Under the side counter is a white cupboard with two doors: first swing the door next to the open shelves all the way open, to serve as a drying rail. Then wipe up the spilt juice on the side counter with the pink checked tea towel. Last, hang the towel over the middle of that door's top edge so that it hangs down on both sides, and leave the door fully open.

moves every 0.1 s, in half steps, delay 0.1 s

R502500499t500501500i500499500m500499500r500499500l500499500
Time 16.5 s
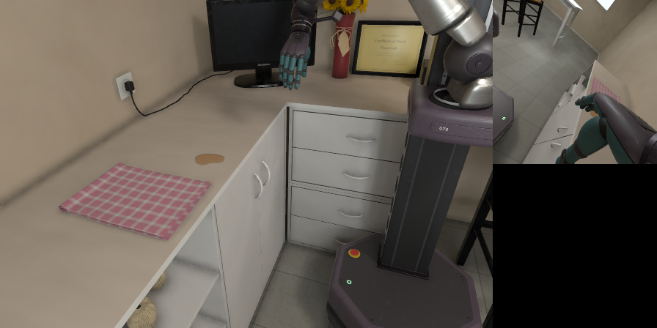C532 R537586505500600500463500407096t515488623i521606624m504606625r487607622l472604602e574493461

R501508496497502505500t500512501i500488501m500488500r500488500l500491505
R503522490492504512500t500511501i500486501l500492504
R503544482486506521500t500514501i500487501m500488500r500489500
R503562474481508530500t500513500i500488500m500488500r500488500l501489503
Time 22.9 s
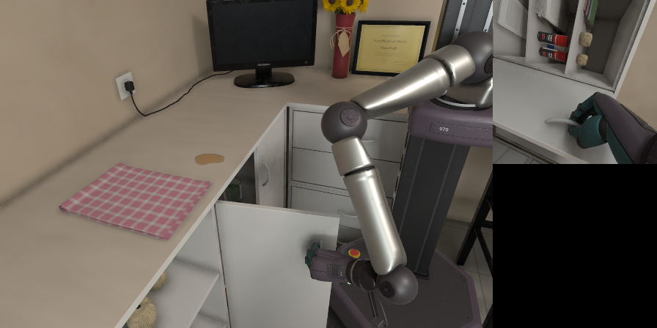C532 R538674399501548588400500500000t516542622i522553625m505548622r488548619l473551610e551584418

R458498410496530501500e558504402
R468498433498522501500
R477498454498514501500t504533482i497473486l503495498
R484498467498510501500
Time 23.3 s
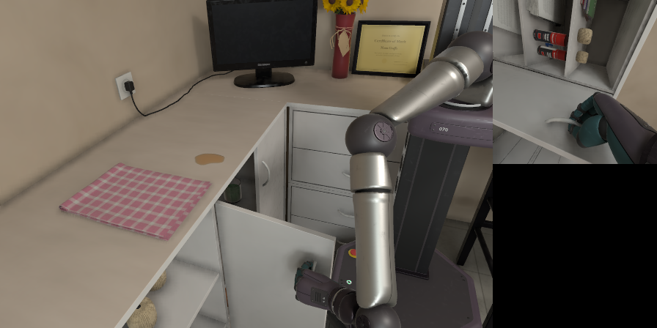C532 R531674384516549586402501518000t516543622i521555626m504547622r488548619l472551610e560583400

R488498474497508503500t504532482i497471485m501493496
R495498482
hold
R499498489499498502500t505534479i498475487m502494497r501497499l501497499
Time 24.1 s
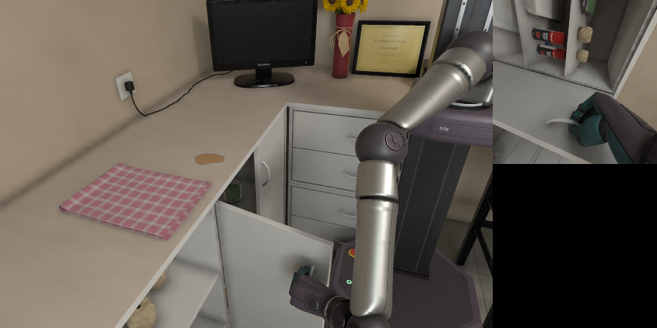C532 R529674381520549585403501523000t515543622i521556626m503548623r488549621l471552610e564587396

Rt500499500i500501500m499501500r500502500l500501500
Rt500497500i499503500m499503500r500504500l500503500
Rt500495500i500503499m499506500r500508501l500505499
R499496496t500486501i500507498m501510498r500510499l501514499
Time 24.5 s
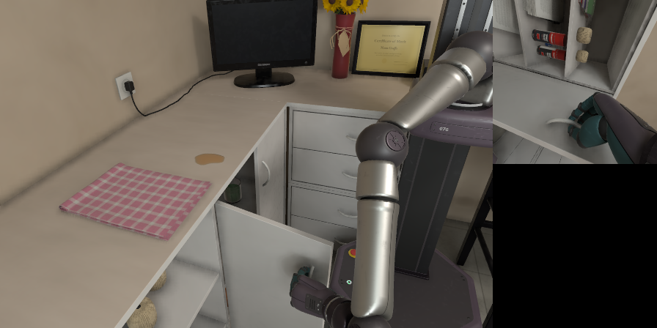C532 R530674380520550584403501523003t515540623i521561627m502554626r488555622l471555610e564587396

Rt500488501i500507497m501512498r500509499l501511499
R499496502t500493501m503511498r500508499l500508500
R498498506i500501500m502507500r500504500l501503500
Ri500498501m501500501
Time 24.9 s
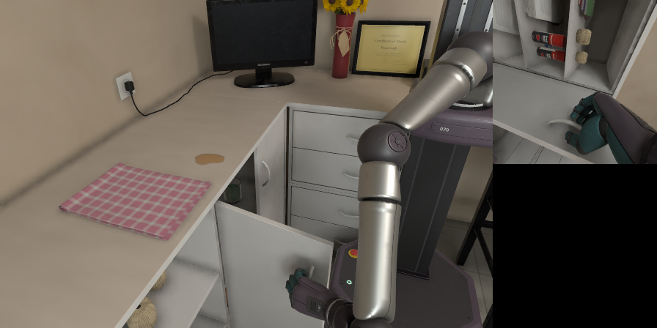C532 R530673379520550584403500522025t515528624i521568624m503568624r488566621l471567609e565587395

Rm500497501
hold
hold
hold
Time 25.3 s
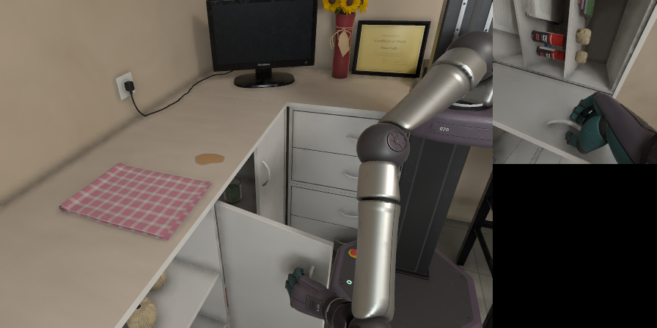C532 R529673380519550585403500522023t515528624i521566625m504566625r488566621l472568609e565587396

hold
R495478480496500501500t500493500i500506500m500506500r500506500l500507500
R488456461491500504500
R472418457479502507500i500505500
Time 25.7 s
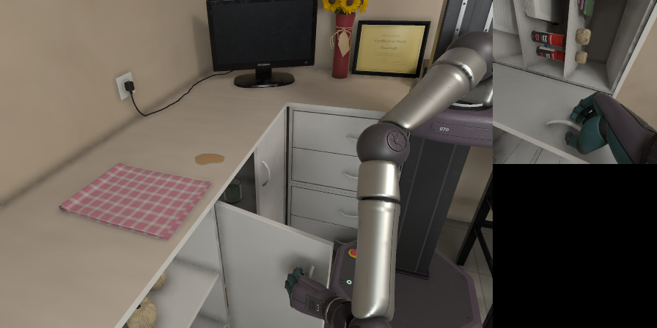C532 R528671377519551584403500522032t515524624i521570625m504570625r488571621l472573609e565585395

R457394474470504511500t500495500i500505500m500505500r500505500l500505500
R444376499461506512500t500484500i500516500m500516500r500515500l500515500
R438370521459506514500t500480500i500520500m500520500r500520500l500519498
R435370534457506515500
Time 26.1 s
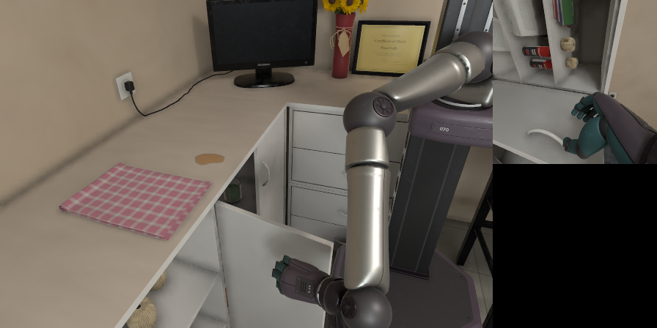C532 R520653374517568571403498525061t515509624i521585626m504585625r488585622l472589609e554566404

R433370540457506515500e445382618
R430376543457506515500
R425384548457506515500
R415396556457506515500
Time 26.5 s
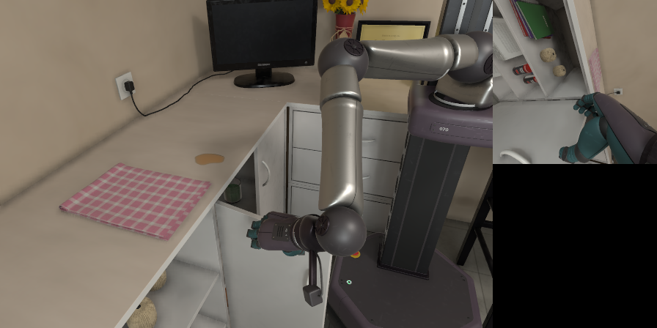C532 R508632380512585551404496529076t515501624i521592625m504592625r488593621l472594607e546546425

R405408561457506515500
R397424567459506514500e498448622
R391438572459504514500e500470616
R388452576461504514500e503486611
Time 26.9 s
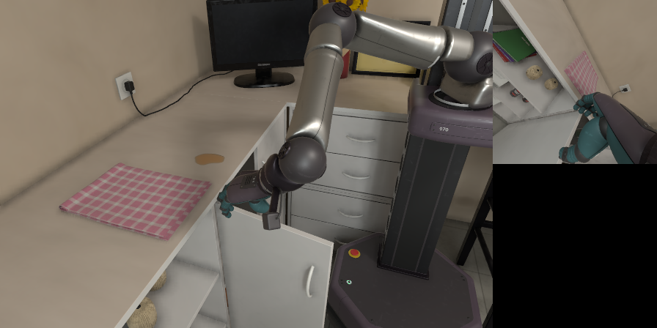C532 R490619390505596528406496533076t515501624i521592625m504592625r488593621l472594607e545536445

R384464578463504515500
R384476578465504513500
R382490578470504511500
R383512574477504508500
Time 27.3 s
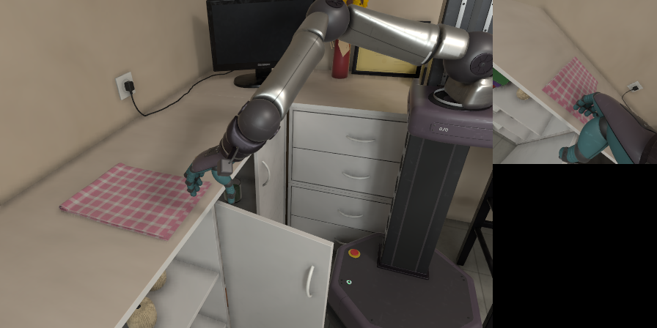C532 R470615403499600508407496536076t515501624i521592625m504592625r488593621l472594607e546536460

R388530569e489560518
R404540557493502504500e487562501
R423540546
R455526527499500502500
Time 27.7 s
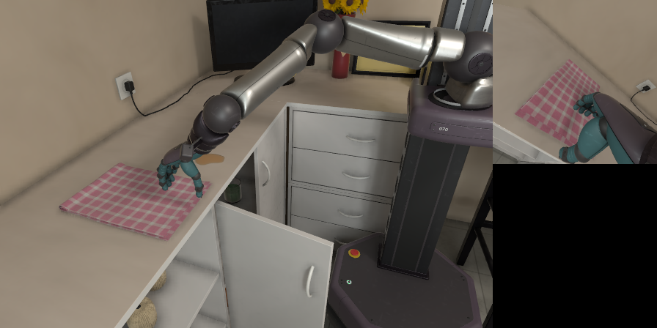C532 R454619412497600502407496538076t515501624i521592625m504592625r488593621l472594607e545543462

R480512513
hold
R502500501
hold
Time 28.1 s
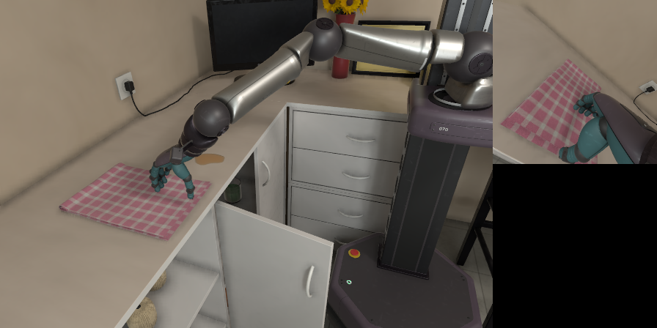C532 R449622415496600502407496538076t515501624i521592625m504592625r488593621l472594607e544547461

hold
hold
R504506501
R505520503
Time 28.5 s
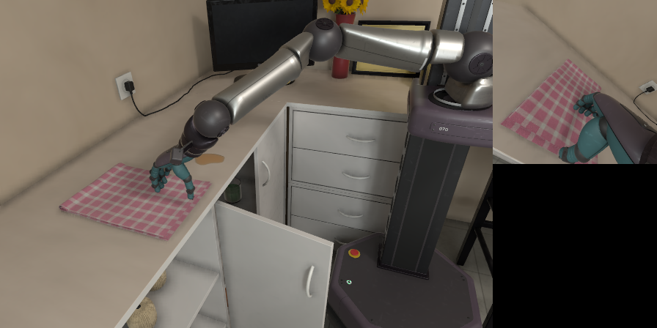C532 R449622415496600502407496538076t515501624i521592625m504592625r488593621l472594607e544548461

R505534503
R503538503
R502532501
R502522501
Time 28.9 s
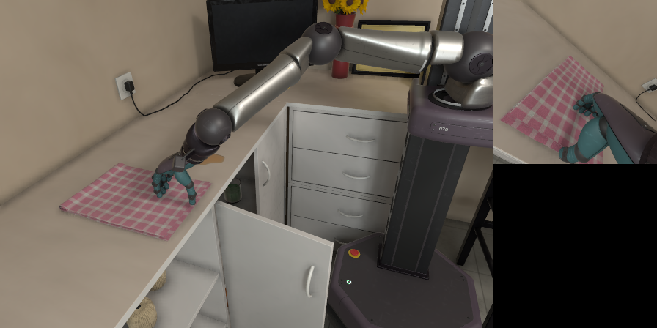C532 R450628415496600502407496538076t515501624i521592625m504592625r488593621l472594607e544550461

R502514501
R502510501
R502510501
R502510501
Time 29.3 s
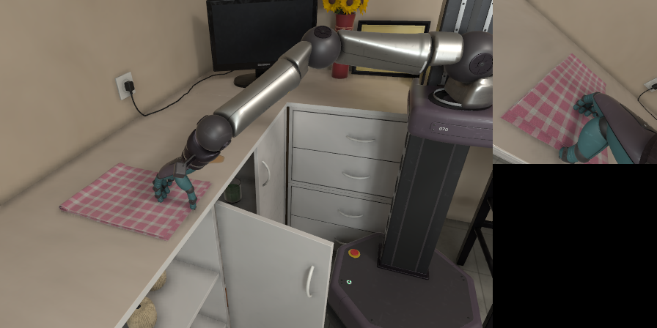C532 R450630415496600502407496538076t515501624i521592625m504592625r488593621l472594607e543552460

hold
R504510501
Rt501501501
Rm500500501
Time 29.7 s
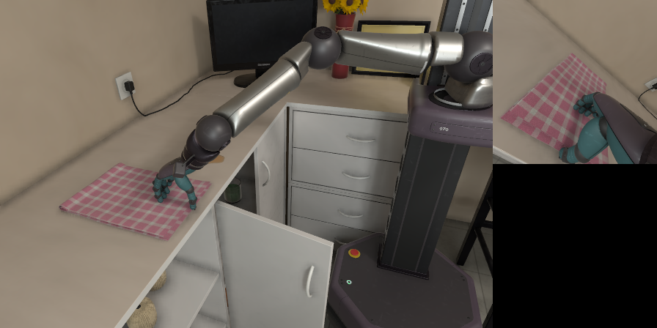C532 R449631415497600502407496538077t514501624i521592625m504592625r488593621l472594607e543552460

hold
hold
Rt500505500i500494500m500495500r500494500l500496502
Rt500504500
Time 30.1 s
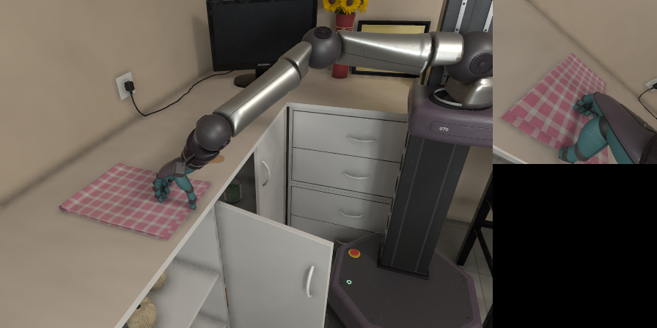C532 R450630415497600501407496538075t515501624i521591625m504592626r488592621l472593608e543552460

R504508501t500505500i500494500r500494500
Rt500506500i500494500m500495500r500495500l500494501
Ri500495500m500495500r500495500
Rt501506500i500495500m500495500r500495500l500495500
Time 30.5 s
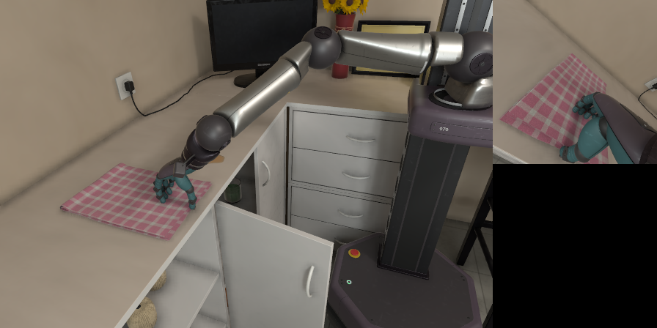C532 R450631415497600502407496538067t514504624i521584625m504588625r488585621l473587609e543552460

Rt501506500i500495500m500495500r500495500l500496500
Rt501506500i500495500m500495500r500495500l500496500
R502508499t500506500i500495500m500495500r500495500l500496500
Rt500507500i500495500m500495500r500495500l500496500
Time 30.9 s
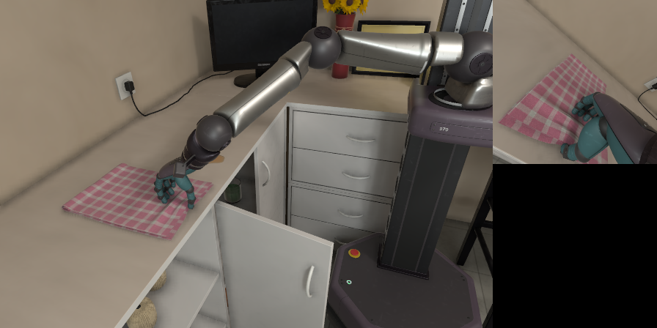C532 R449631415496600502407496538059t515508624i521579625m504584625r488578621l473581610e543552460

Ri500495500m500495500r500495500l500496500
R504508499t501507501i500495500m500495500r500495500l500496500
Ri500495500m500495500r500495500l500496500
Rt501506500i500495500m500495500r500495500l500496500
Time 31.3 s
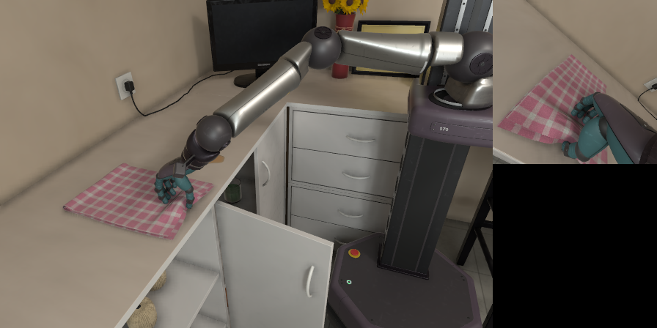C532 R449630415496600502407496538050t514511624i521575625m504579625r488571621l473576609e543552460

Ri500495500m500495500r500496500l500496500
Rt501506500i500495500m500495500r500496500l500496500
Rt500506500i500494500m500495500r500496500l500496500
Rt500506500i500494500m500495500r500496500l500495500
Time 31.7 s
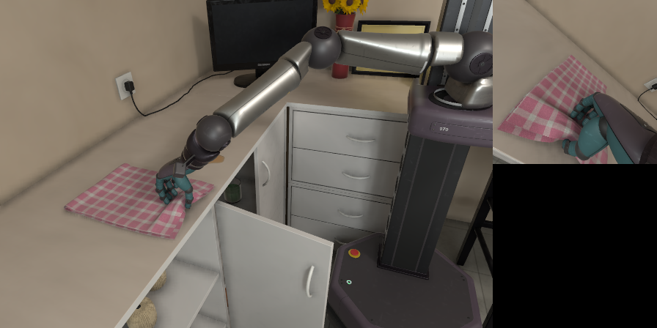C532 R449630415496600502408495538043t515514624i521571626m504574625r488567621l473571609e543552460

R504508499t500506500i500494500m500495500r500496500l500495500
Rt500506500i500494500m500495500r500496500l500495500
Rt500506500i500493500m500495500r500496500l500494500
Rt500506500i500493500m500495500r500496500l500494500
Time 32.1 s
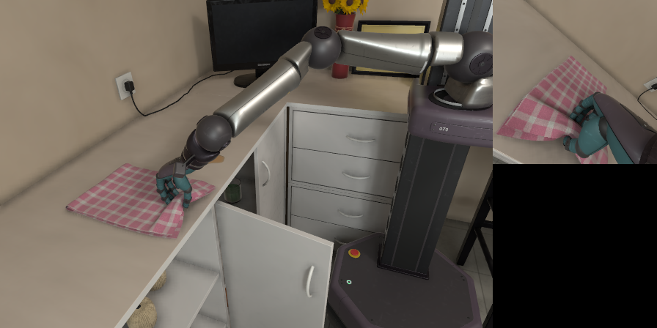C532 R449630415495600502408495538033t515520624i521565626m504569625r488562621l472565609e543552460

Rt500506500m500494500r500496500l500494500
Rt500506500i500498499m500494500r500495500l500494500
Rt500507500m500494500r500495500l500494500
Rt500507500m500494500r500495500l500494500
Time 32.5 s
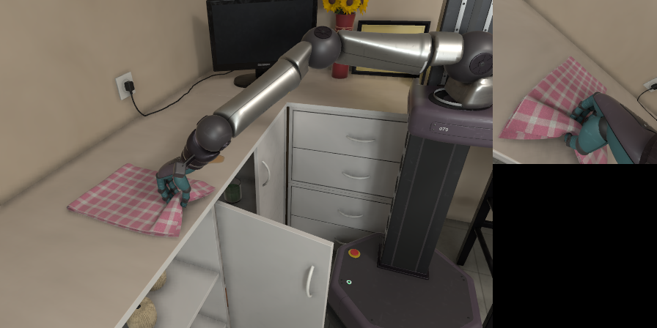C532 R449630415495600502408495538023t515525625i521562626m504563626r488556622l472557610e543552460

R507508498t500508500m500494500r500495500l500494500
Rt500508500m500499500r500495500l500494500
Rt500509499r500495500
Rt500510499r500495500
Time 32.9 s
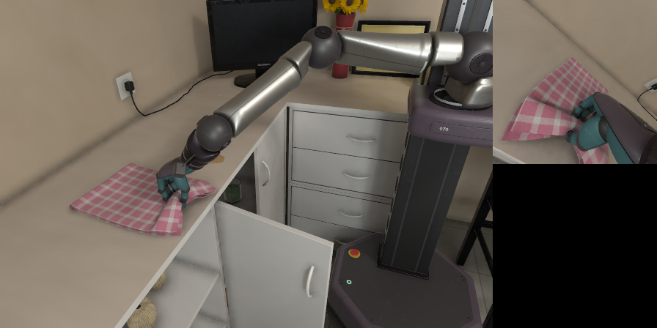C532 R449630415496600502407495538017t515529626i521562625m504560626r487551622l472550610e543552460

Rt501510499
Rt501513497i500495499m500497499r500505499l500508499
R504508501t503529488i500485495m501491497
Rt506542478i499477491m501487495r500504499l500506500
